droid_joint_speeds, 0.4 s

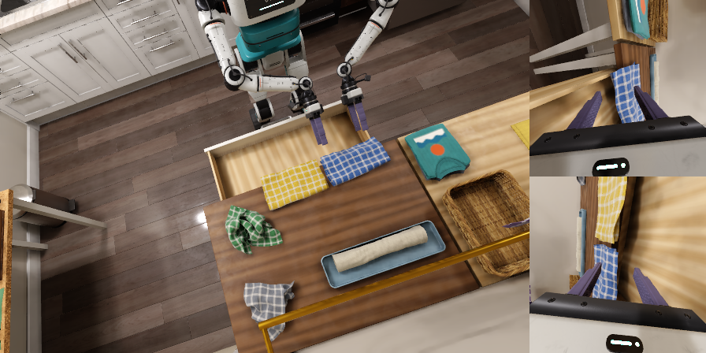R joints 66 3 -99 75 6 -71 7, 641 35 822, 87 0 -50, -50 0 -87, 76. L joints 80 42 -117 99 1 -54 20, 641 220 822, 87 0 -50, 50 0 87, 76. Torso joints 341. Base. Camera 1160 -231 1976, -37 -2 -93, 30 94 -14

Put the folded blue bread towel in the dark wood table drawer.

[-0.01, -0.20, 0.04, -0.65, 0.04, 0.45, -0.11, 0.41, -0.03, -0.23, 0.00, -0.50, 0.07, 0.29, 0.02, 0.38, -0.001, 0.000, 0.000, 0.000]
